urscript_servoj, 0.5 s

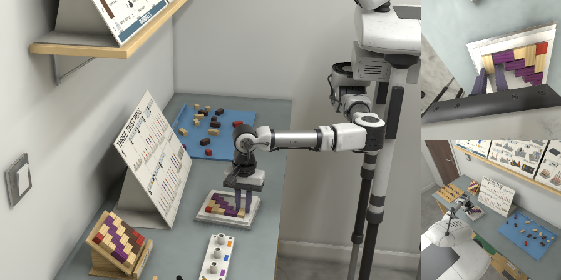R joints -102 94 89 87 86 92 -70, 540 481 897, -1 0 -100, 100 -10 -1, 18. Torso joints 604. Base. Camera 394 1886 1780, 16 -89 -43, -98 -18 1
servoj([-1.7727, 1.6372, 1.5508, 1.5235, 1.5052, 1.6049, -1.2240])
rq_move(213)
set_torso([0.604])
set_base([0.000, 0.000, 0.0000])

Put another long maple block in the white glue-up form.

servoj([-1.7734, 1.6538, 1.5381, 1.5261, 1.4943, 1.6176, -1.2269])
rq_move(179)
